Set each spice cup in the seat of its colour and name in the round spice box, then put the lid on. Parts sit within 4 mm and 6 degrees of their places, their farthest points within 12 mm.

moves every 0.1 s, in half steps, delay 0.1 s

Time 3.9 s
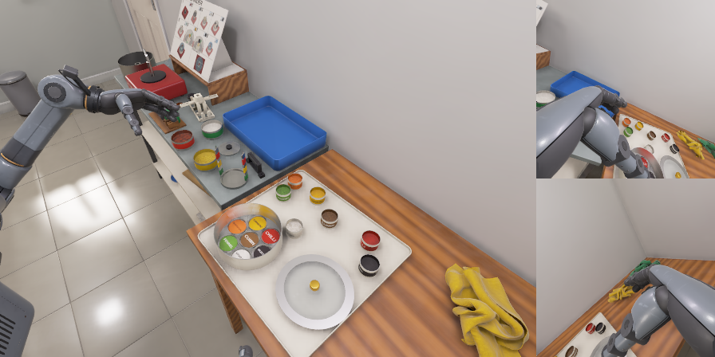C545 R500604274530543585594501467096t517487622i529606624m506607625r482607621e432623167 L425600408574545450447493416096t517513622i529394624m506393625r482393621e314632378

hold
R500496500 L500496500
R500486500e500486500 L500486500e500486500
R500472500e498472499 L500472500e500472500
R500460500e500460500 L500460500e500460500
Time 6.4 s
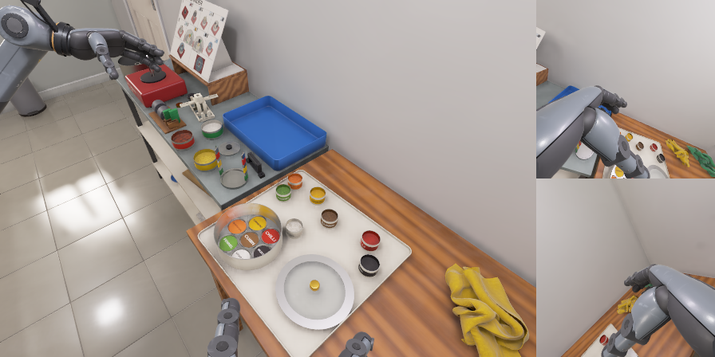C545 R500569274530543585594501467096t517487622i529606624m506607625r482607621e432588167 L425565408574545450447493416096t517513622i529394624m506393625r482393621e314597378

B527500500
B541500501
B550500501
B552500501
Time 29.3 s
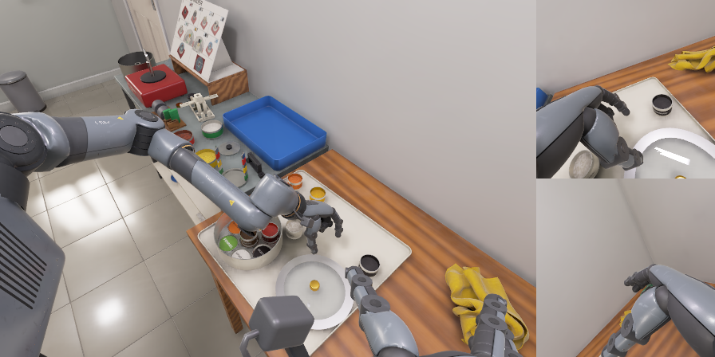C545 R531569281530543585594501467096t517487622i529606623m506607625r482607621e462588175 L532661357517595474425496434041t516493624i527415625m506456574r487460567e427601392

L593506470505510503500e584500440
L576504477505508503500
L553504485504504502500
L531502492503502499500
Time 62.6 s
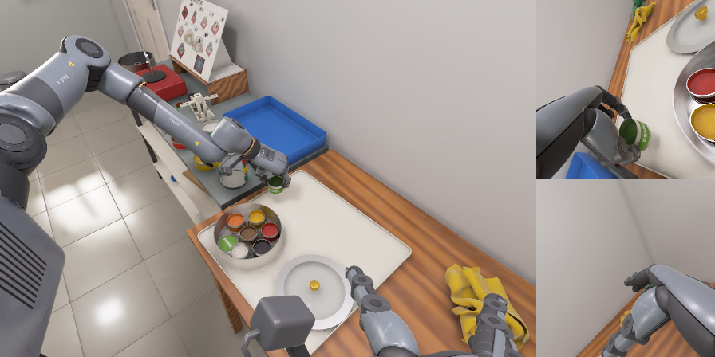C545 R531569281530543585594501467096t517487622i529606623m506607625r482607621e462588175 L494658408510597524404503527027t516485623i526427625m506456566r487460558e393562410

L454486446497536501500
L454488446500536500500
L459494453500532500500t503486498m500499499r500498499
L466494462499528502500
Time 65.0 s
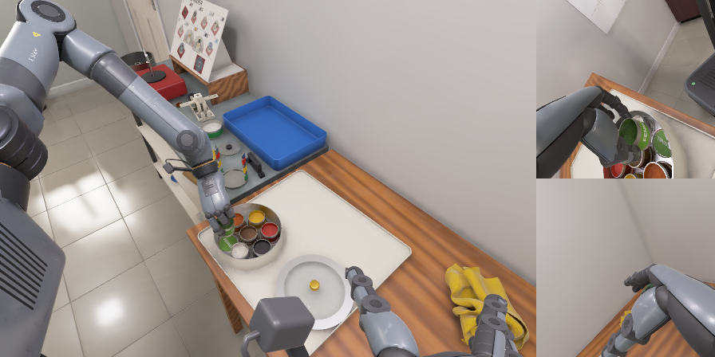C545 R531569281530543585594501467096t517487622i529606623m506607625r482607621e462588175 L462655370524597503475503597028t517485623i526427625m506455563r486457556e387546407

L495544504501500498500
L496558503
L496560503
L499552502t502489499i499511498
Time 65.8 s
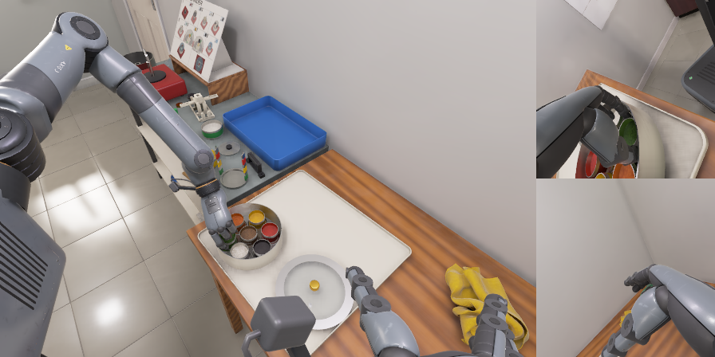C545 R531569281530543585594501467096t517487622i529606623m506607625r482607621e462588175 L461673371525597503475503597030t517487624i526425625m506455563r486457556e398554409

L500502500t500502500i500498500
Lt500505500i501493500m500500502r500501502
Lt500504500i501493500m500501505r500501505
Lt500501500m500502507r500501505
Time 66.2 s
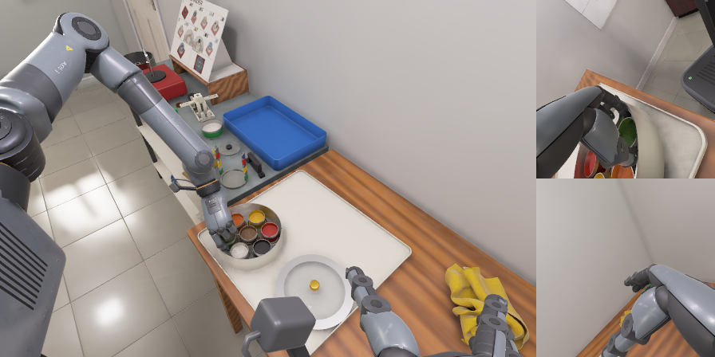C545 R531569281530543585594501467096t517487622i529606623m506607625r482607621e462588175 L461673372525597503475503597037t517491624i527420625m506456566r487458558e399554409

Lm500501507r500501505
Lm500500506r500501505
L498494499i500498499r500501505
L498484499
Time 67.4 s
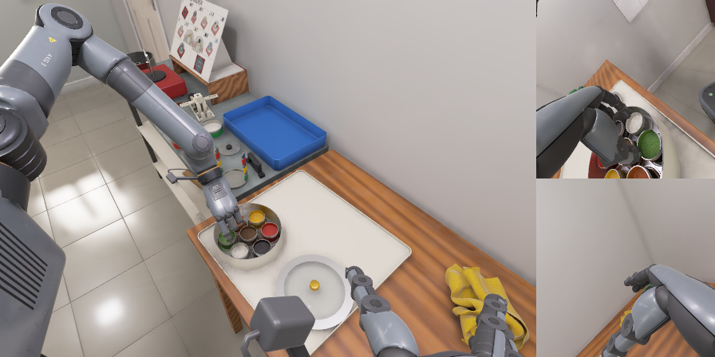C545 R531569281530543585594501467096t517487622i529606623m506607625r482607621e462588175 L465660369513599492449514585030t517486624i526423624m506456575r487460566e394549408

L545488479481470515500t500495500i499506500m500500499r500500499
L552492473482470513500t500499500i500501500m500500499r500500499e528516503
L553496472482472513500t501493500i500505500m500500499e528522503
L552500471482472513500t500501500i500497501m500500501r500500501e530524502
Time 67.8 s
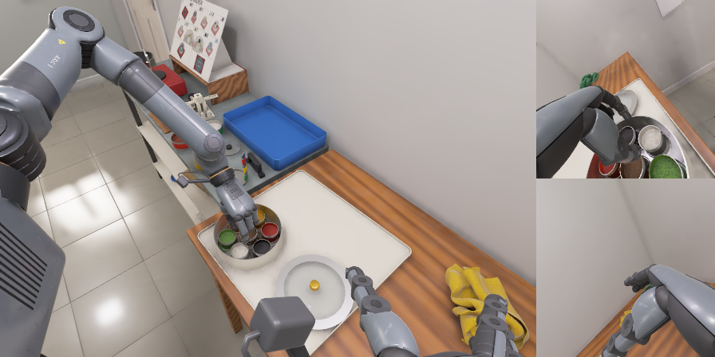C545 R531569281530543585594501467096t517487622i529606623m506607625r482607621e462588175 L476659363505598480430518569026t517484624i526426624m506456574r487460566e400552409

L552502471482472513500t500501500e531524501
L551502472482470513500e532522499
L550502474482470513500e530520498
L547502475484470514500e531514496
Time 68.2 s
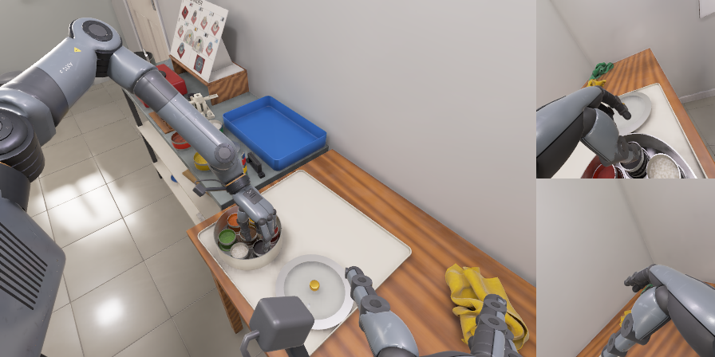C545 R531569281530543585594501467096t517487622i529606623m506607625r482607621e462588175 L487659357501595468415518550028t517484624i526423625m506456575r487460567e408557408

L546504472482470513500e538510493
L548502473482470513500e546508490
L550502474482470513500
L548502473483470511500
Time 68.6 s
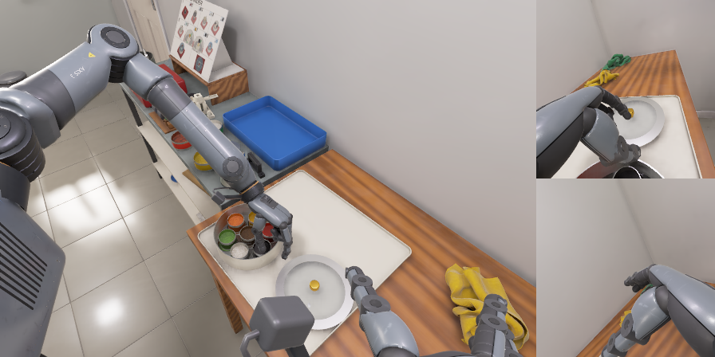C545 R531569281530543585594501467096t517487622i529606623m506607625r482607621e462588175 L497659351500589455405513528028t517484624i526423625m506456575r487460567e417559406

L552506471485470512500
L558506467484472514500
L558506467484472514500e568494466
L552510471484470514500e565492462
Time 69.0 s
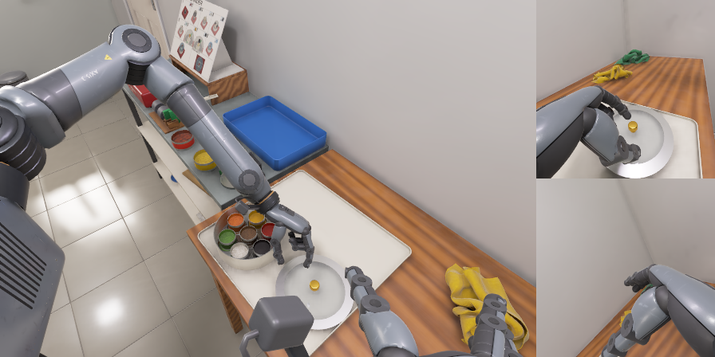C545 R531569281530543585594501467096t517487622i529606623m506607625r482607621e462588175 L509660343501583444400505505028t517484624i526423625m506456575r487460567e431558400

L544510476483470511500e558494463
L533512481482470513500
L522514489482472513500
L512514495485472512500e523504483
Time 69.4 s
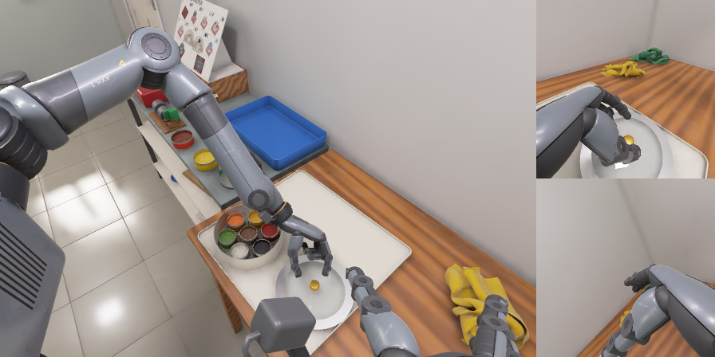C545 R531569281530543585594501467096t517487622i529606623m506607625r482607621e462588175 L517663339507575434402495484028t517484624i526423625m506456575r487460567e441558394

L504512497489480508500e520498483
L501504498495490504500e508498493
L498500499499498502500
hold
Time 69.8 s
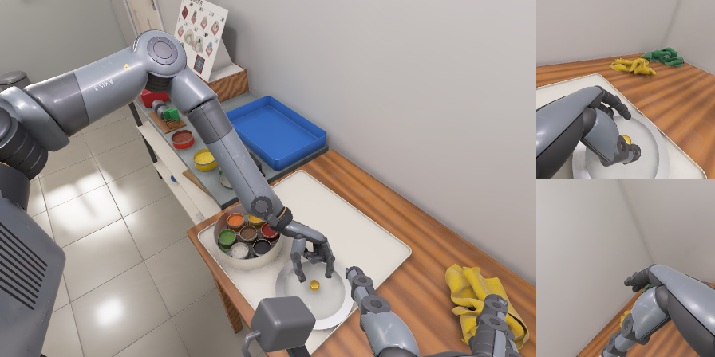C545 R531569281530543585594501467096t517487622i529606623m506607625r482607621e462588175 L518664338510572431404489475028t517484624i526423625m506456575r487460567e442558393

hold
L499510502
L498520504
L496534503
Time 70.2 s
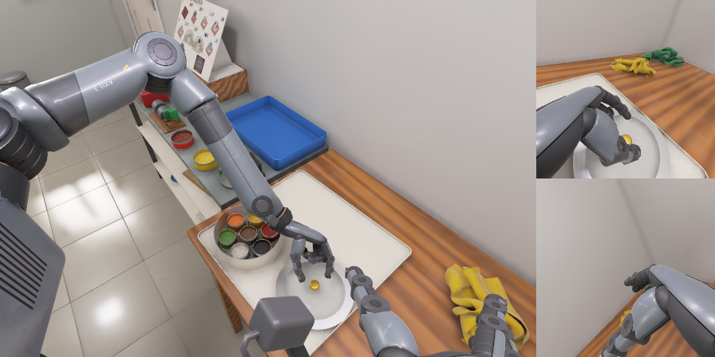C545 R531569281530543585594501467096t517487622i529606623m506607625r482607621e462588175 L517666339510572431404489475028t517484624i526423625m506456575r487460567e442559393

L496542503t500497500i500504500
L497538501t500494500i499507500
L499526502i499507500
L500512500t500495500i499507500
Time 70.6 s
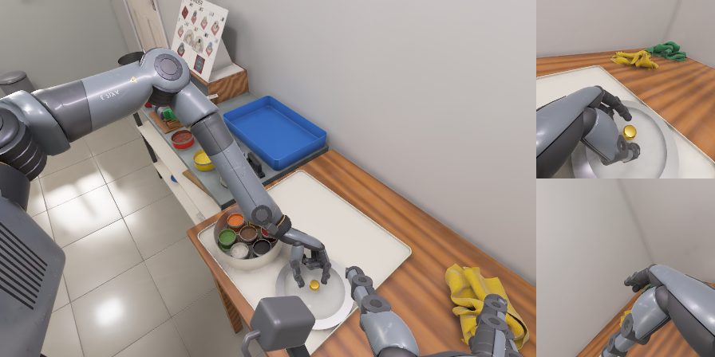C545 R531569281530543585594501467096t517487622i529606623m506607625r482607621e462588175 L517673339510572431404489475022t517481624i526428626m506456575r487460567e442566393

L498504499t500496500i499507500
Lt500496500i499507500
Lt500496500i499508499
Lt500495500i500501499
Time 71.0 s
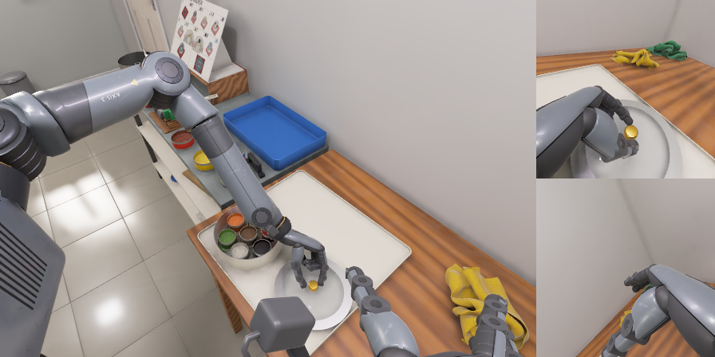C545 R531569281530543585594501467096t517487622i529606623m506607625r482607621e462588175 L517674339510572432404490475013t517476624i525436626m506456575r487460567e442568393

Lt500495500
Lt500499500i500502500
Lt501489497i499514496m500500498r500500498
Lt502478492i498525490m500500497r500500497
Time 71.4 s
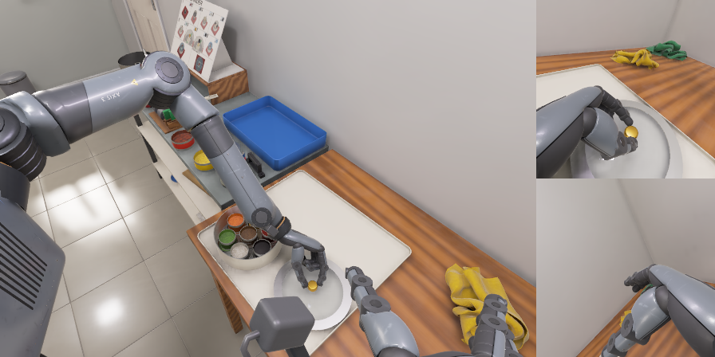C545 R531569281530543585594501467096t517487622i529606623m506607625r482607621e462588175 L517674339510572432404490475008t517472624i525439625m506456575r487460566e442568393

L500492500t503470488i497529485m500500497r500500497
L499480502i498527486m500500497r500500497
L499464502500498500500i498524487m500500497r500500497
L503446504500496500500t504482493m500500497r500500497
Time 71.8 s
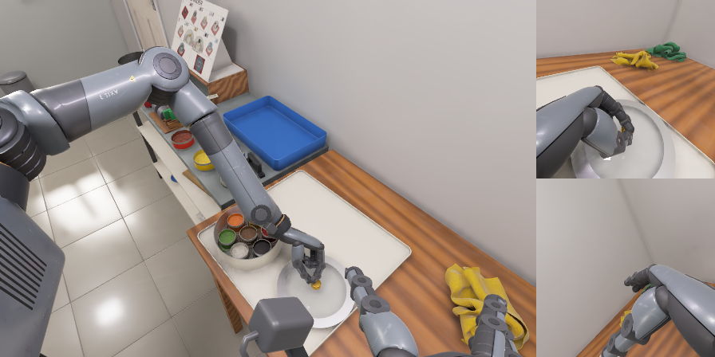C545 R531569281530543585594501467096t517487622i529606623m506607625r482607621e462588175 L517670339511572431404490474000t515459620i524453620m506456571r487460562e442564393

L497434510502492501500i499517491m500500497r500500497
L488430519502488501500t502504504i500492505m500500505r500500505
L473442529500484500500t502502503i500494504
L476468524t502500502i500497503
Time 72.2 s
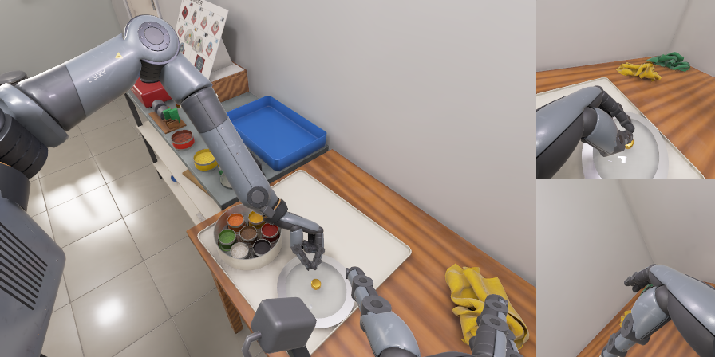C545 R531569281530543585594501467096t517487622i529606623m506607625r482607621e462588175 L515656343517573433407490466000t516462623i524448624m506456573r487460565e439549394

Lt501496501i500502501m500500502
L499500502500500500500t501492498i499507497m500501500
Lt503480492i499520490m500500497r500500498
L501500498t503478491i498521490m500500497r500500497
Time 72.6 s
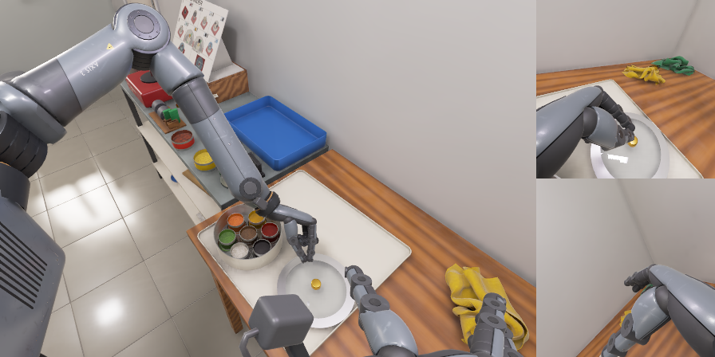C545 R531569281530543585594501467096t517487622i529606623m506607625r482607621e462588175 L513655345518572433407490464000t516458623i524450624m506457574r487460566e438548394

Lt502488496i499512495m500500497r500500497
Lt502498499i500503499m500500497r500500497
Lt502499499i500501499m500500497r500500497
Lt502499499i500501499
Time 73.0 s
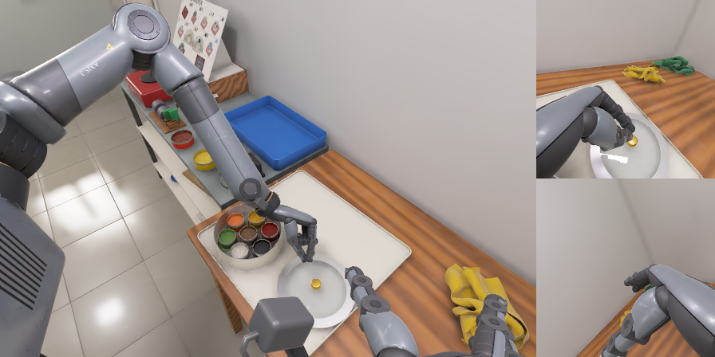C545 R531569281530543585594501467096t517487622i529606623m506607625r482607621e462588175 L513655344518572433407490464000t515459623i524450624m506456569r487460562e438548394

L504506497500502500500t501506500i500493501m500500501r500500501
L508514493500506500500t501519501i502481502m500500504r500500504
L514526487500510500500t501525501i503474501m500500506r500500505
L517536484500512500500r500500504
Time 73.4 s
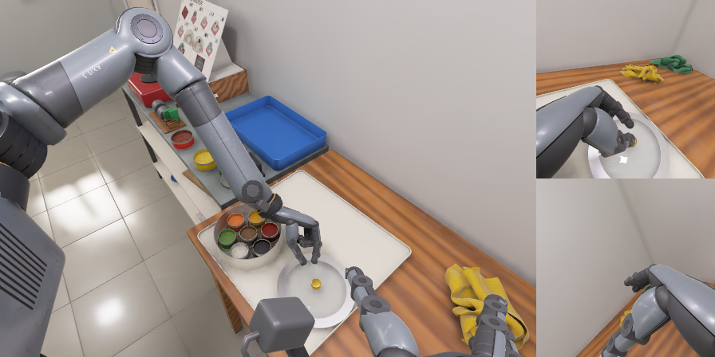C545 R531569281530543585594501467096t517487622i529606623m506607625r482607621e462588175 L515658343515572433406490468014t516475624i525432626m506457573r487460565e439551394

L522540484498514499500
L522538484498514499500
L515528488500510500500
L508516493t501500500i500501499e511516492
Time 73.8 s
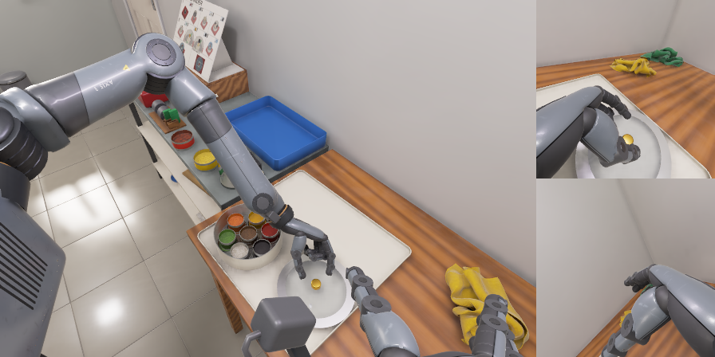C545 R531569281530543585594501467096t517487622i529606623m506607625r482607621e462588175 L519666340508572431403490478029t516485624i526422625m506457575r487460567e441562394

L504506497500502500500e507506495
hold
hold
hold
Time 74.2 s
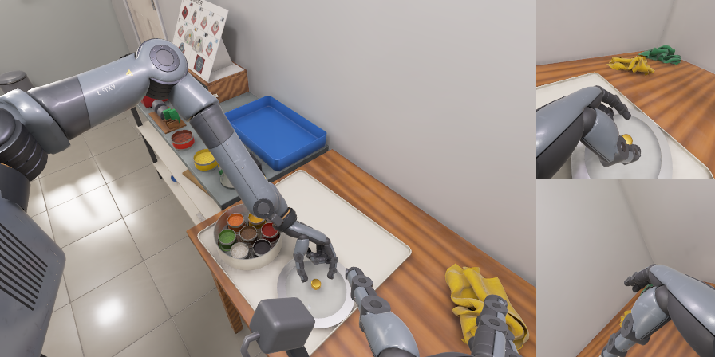C545 R531569281530543585594501467096t517487622i529606623m506607625r482607621e462588175 L519667339507572431403489479028t517485624i526423625m506456575r487460567e442562393

hold
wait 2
L498508499
L498520499
L500534500
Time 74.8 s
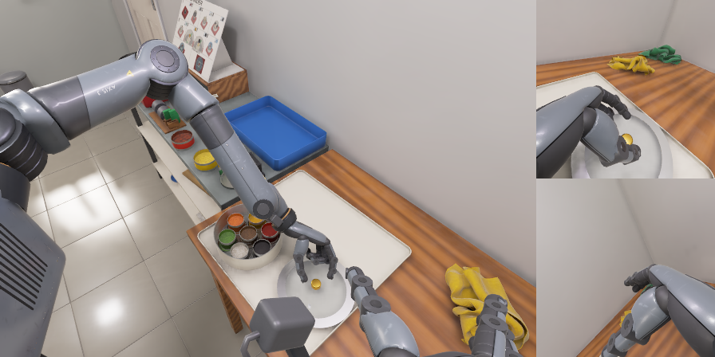C545 R531569281530543585594501467096t517487622i529606623m506607625r482607621e462588175 L519669339507572431403490479028t517485624i526423624m506456575r487460567e442564393

L500542500t500497500i500502500
L500536500t500495500i500504500
L500526500t500495500
L500512500t500496500i500504500
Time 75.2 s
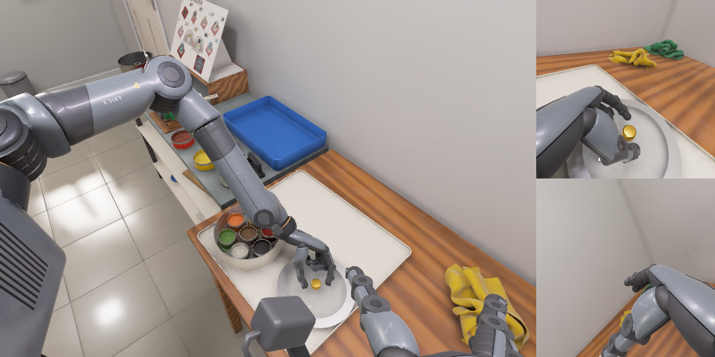C545 R531569281530543585594501467096t517487622i529606623m506607625r482607621e462588175 L519676339507572431403489479024t517481624i526426624m506456575r487460567e442570392

Lt500496500i500504500
Lt500496500
Lt500496500i500503500
Lt500496500i500503501
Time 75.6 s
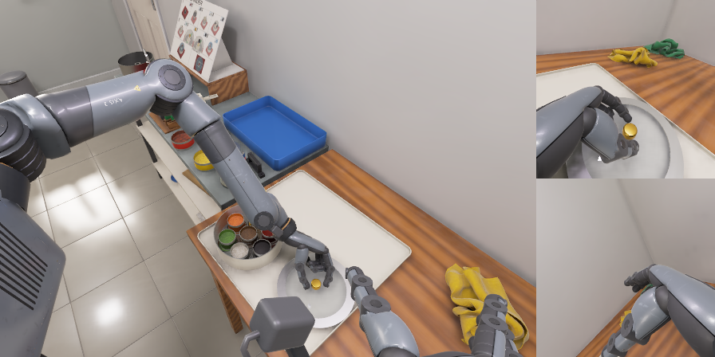C545 R531569281530543585594501467096t517487622i529606623m506607625r482607621e462588175 L519677339508572431403490478017t517477624i526430624m506456575r487460567e442572392

Lt500496500i500503501
Lt500496500i500504500
Lt500496500i500507500
L500500500t500501500
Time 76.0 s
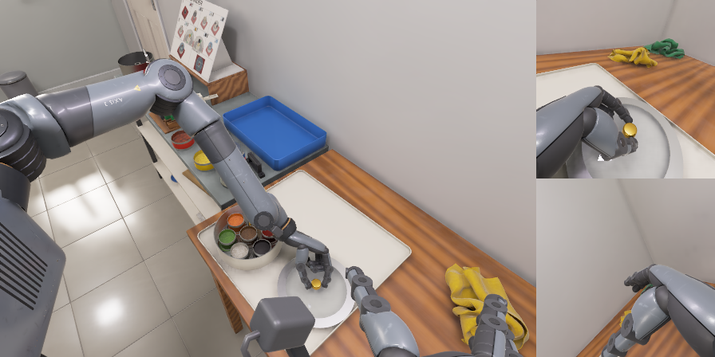C545 R531569281530543585594501467096t517487622i529606623m506607625r482607621e462588175 L519677339508572431403490478011t517473624i525434625m506456575r487460567e442572392

L500498500t500499499i500502499
L500492500t501487496i499511495m500500498r500500499
L500480500t502474492i498521491m500500497r500500497
L500458500t504469488i498527487m500500497
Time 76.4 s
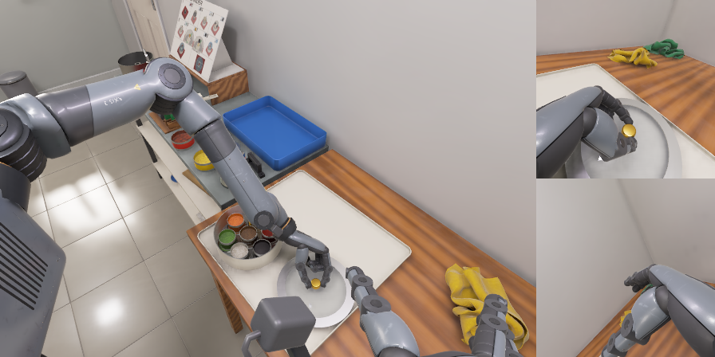C545 R531569281530543585594501467096t517487622i529606623m506607625r482607621e462588175 L519676339507572431403489479007t516471623i525438624m506456574r487460566e442571392

L499438502m500500497r500500497
L493428505t508472489i498527487m500500497r500500497
L485428512i498528487m500500497r500500497
L472440524t510473490m500500497r500500497
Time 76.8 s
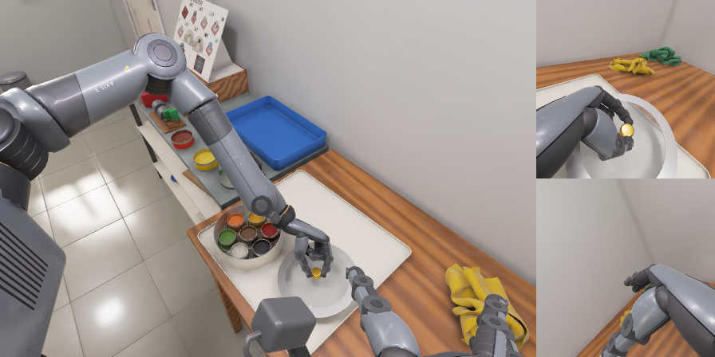C545 R531569281530543585594501467096t517487622i529606623m506607625r482607621e462588175 L518663340508572431403490478004t512468622i525438624m506456570r487460562e442560393

L458456537500502500500
L443476549t511472489m500500497r500499497
L434490556
L431498558m500500497
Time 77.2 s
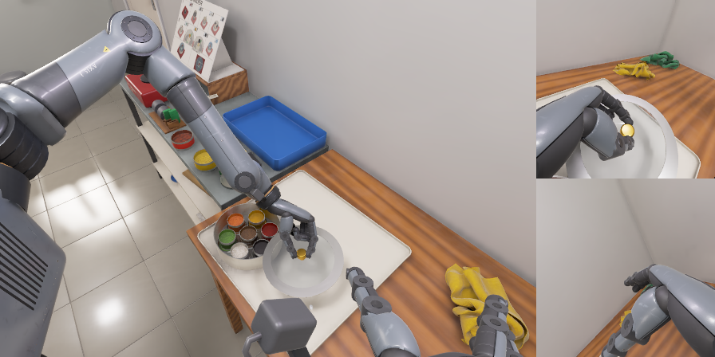C545 R531569281530543585594501467096t517487622i529606623m506607625r482607621e462588175 L506655350508572431403490479005t513469623i525439624m506456566r487459558e426552402

L431498558m500499498r500499499
L432500557
L433500555e392534525
L433500558e395528515
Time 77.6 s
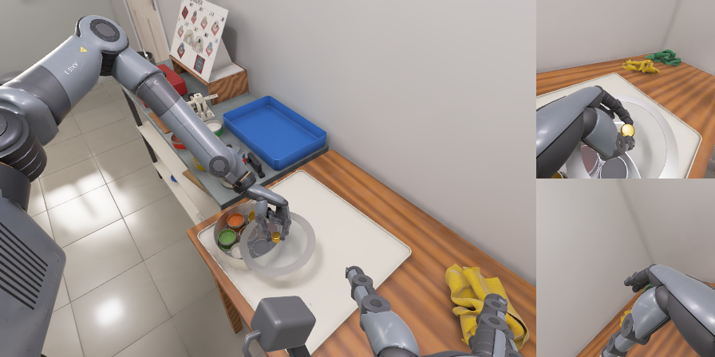C545 R531569281530543585594501467096t517487622i529606623m506607625r482607621e462588175 L492655363507572431403490479005t514469623i525439624m506455564r487458557e404557409

L434498556e411514505
L440502550e432510500
L450506544498502499500t511471488i498528486m500500499r500499499e449506498
L464510531e471508498
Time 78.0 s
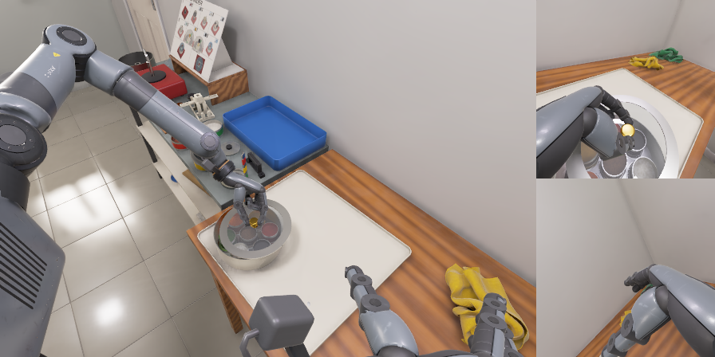C545 R531569281530543585594501467096t517487622i529606623m506607625r482607621e462588175 L480656373507572431403490479005t514469623i525439624m506455564r487458557e390559410

L480512517e487512500
L492508507e496506500
Le496504500
hold
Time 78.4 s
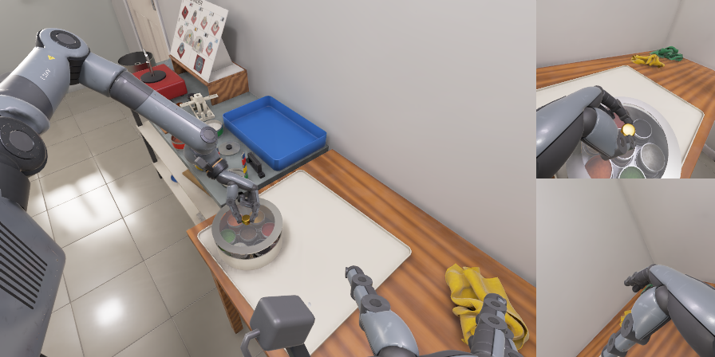C545 R531569281530543585594501467096t517487622i529606623m506607625r482607621e462588175 L476658376507572431403490480006t516469623i525438624m506455563r486457556e386560409

hold
L502508496502500505500
L503516495503500511500
L503518495
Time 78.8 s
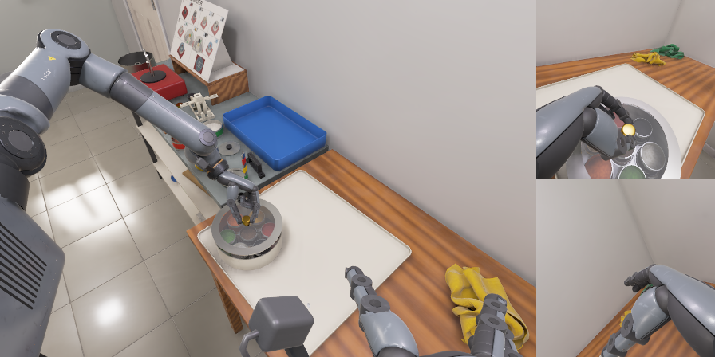C545 R531569281530543585594501467096t517487622i529606623m506607625r482607621e462588175 L476660376504573432403486480006t516470623i525438624m506455563r486457556e387561410

L502520496
L498518499502500501500
L497512501
L500514500
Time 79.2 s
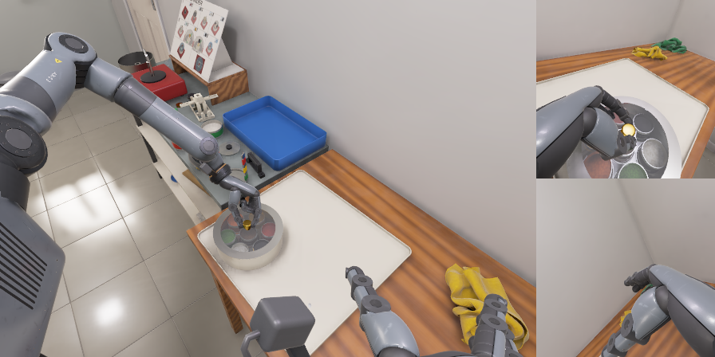C545 R530569281530543585594501467096t517487622i529606623m506607625r482607621e462588175 L476663375503574432403486480006t516470623i525438624m506455563r486457556e388563410

L500516500
L500514500
L498518499
L498518499
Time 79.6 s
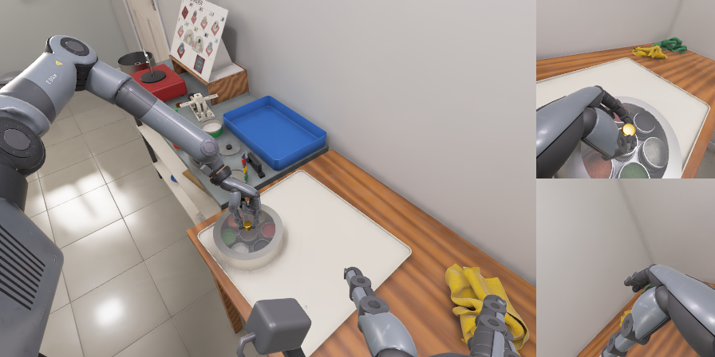C545 R530568281530543585594501467096t517487622i529606623m506607625r482607621e462588175 L476664375503574432403486480007t517470623i525439624m506455563r486457556e389564410

Lt503470488i498527487
hold
hold
L497512501
L497506501t503477492i498521491
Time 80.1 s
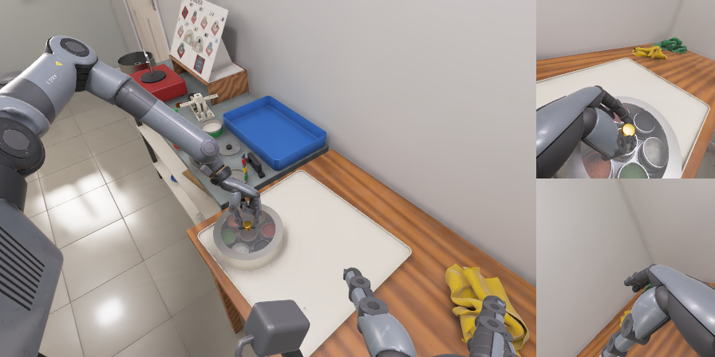C545 R530569281530543585594501467096t517487622i529606623m506607625r482607621e462588175 L476664375503574432403486480006t516470623i525439624m506455563r486457556e389564410

L498506499t501492498i499507498
L498504499t501501500i500499500
L498502499t501501500
L498500499t500501500i500498500
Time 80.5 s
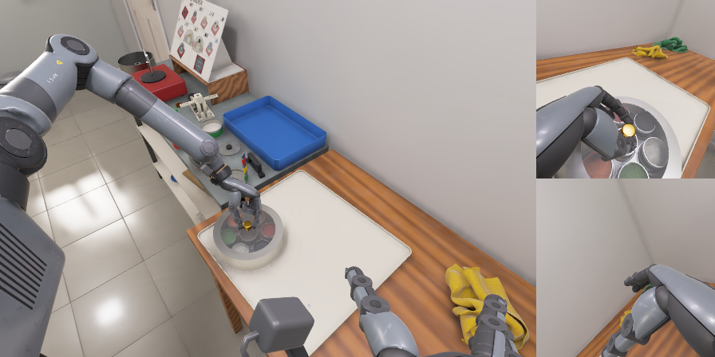C545 R531569281530543585594501467096t517487622i529606623m506607625r482607621e462588175 L476664375503574432403485480010t516472623i525437624m506455563r486457556e389564410

L500490500t500502500i500498500
L500476500t500503500i500497500
L502454501t501509500i501491500m500501505r500502504
L505434503t500513500i501486500m500502507r500501505
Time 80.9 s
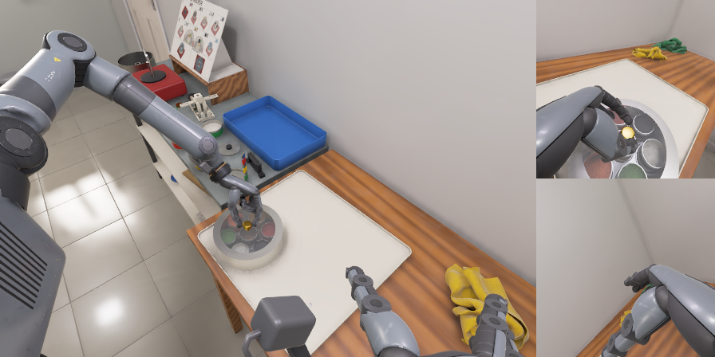C545 R531569281530543585594501467096t517487622i529606623m506607625r482607621e462588175 L476659375503574432403485480016t516476623i525432625m506456564r487458557e387559409

L524416510t501516500i502483500m500501507r500501505
L541412517t500516500i501484500m500500506r500501506
L550428522m500499505r500501505
L551448523r500501504
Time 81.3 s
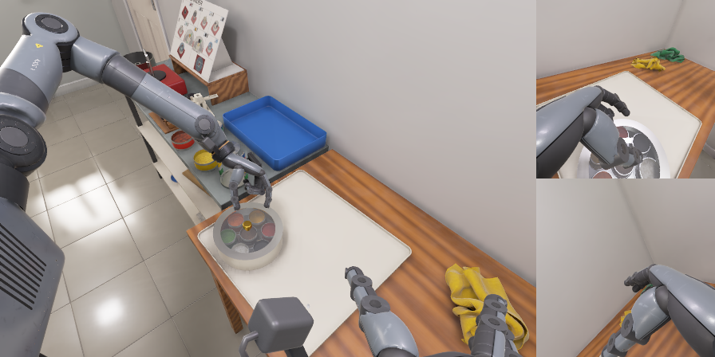C545 R531569281530543585594501467096t517487622i529606623m506607625r482607621e462588175 L483642379503574433403485480044t517495623i527413625m506457573r487459565e386552408

L543466518
L527480512
hold
L502498501
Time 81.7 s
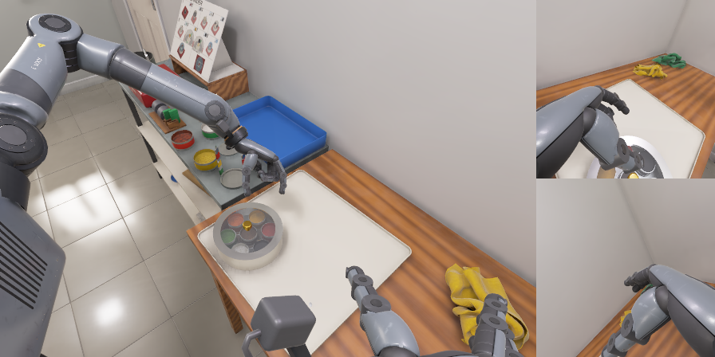C545 R531569281530543585594501467096t517487622i529606623m506607625r482607621e462588175 L490637381503574432403485480047t516497623i527411625m506456575r487460566e388553409

hold
L500500500
hold
hold
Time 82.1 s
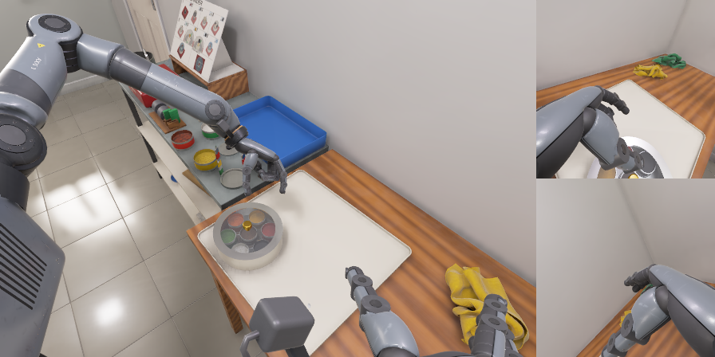C545 R531569281530543585594501467096t517487622i529606623m506607625r482607621e462588175 L490637381503574432403485480047t516497623i527411625m506456575r487460566e388553409

hold
hold
hold
hold
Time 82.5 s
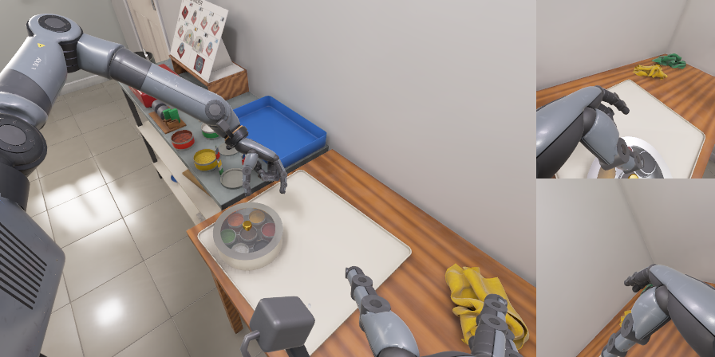C545 R531569281530543585594501467096t517487622i529606623m506607625r482607621e462588175 L490637381503574432403485480047t516497623i527411625m506456575r487460566e388553409

done
